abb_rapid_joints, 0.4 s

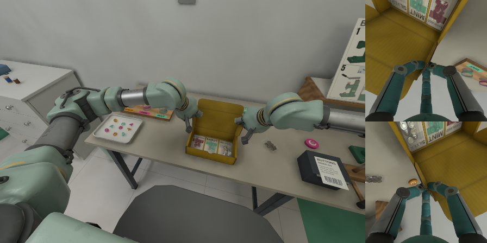R joints 94 37 -100 116 76 -75 69, 573 -101 163, 56 22 -80, 58 58 57, 0, tips 0 -6 147, 9 5 147, -6 3 146. L joints 76 38 -77 117 78 -93 67, 571 107 162, 57 -21 -79, -59 56 -58, 0, tips 0 6 147, 9 -5 146, -6 -3 146. Torso joints 305. Base. Head 16 45. Camera 105 23 593, 68 20 -71, 28 -96 0
T_ROB_R: MoveAbsJ [93.8,37.4,-100.4,115.5,75.6,-74.8,68.9], vmax, fine, tool0;
T_ROB_R: g_MoveTo 0.0;
T_ROB_R: Set_thumb [0.0,-5.8,146.9];
T_ROB_R: Set_index [9.2,5.4,146.7];
T_ROB_R: Set_middle [-6.1,3.1,146.0];
T_ROB_L: MoveAbsJ [76.2,37.8,-76.9,116.6,78.3,-93.2,66.6], vmax, fine, tool0;
T_ROB_L: g_MoveTo 0.0;
T_ROB_L: Set_thumb [0.0,5.9,146.6];
T_ROB_L: Set_index [9.3,-5.4,146.1];
T_ROB_L: Set_middle [-6.2,-2.9,145.8];
Set_torso [305.4];
Set_base [0.0,0.0,0.0];
Set_head [16.0,45.0];

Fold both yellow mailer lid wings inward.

T_ROB_R: MoveAbsJ [82.9,37.4,-102.5,130.6,47.6,-93.3,99.4], vmax, fine, tool0;
T_ROB_R: g_MoveTo 5.0;
T_ROB_R: Set_thumb [0.0,9.4,138.2];
T_ROB_R: Set_index [-8.9,-5.1,134.8];
T_ROB_R: Set_middle [10.1,-6.0,134.8];
T_ROB_L: MoveAbsJ [64.7,38.2,-80.5,131.3,49.2,-101.7,86.7], vmax, fine, tool0;
T_ROB_L: g_MoveTo 3.4;
T_ROB_L: Set_thumb [0.0,-8.6,138.2];
T_ROB_L: Set_index [-7.7,4.6,134.9];
T_ROB_L: Set_middle [10.4,5.9,134.1];
Set_base [0.1,0.2,0.0];
Set_head [16.1,45.0];
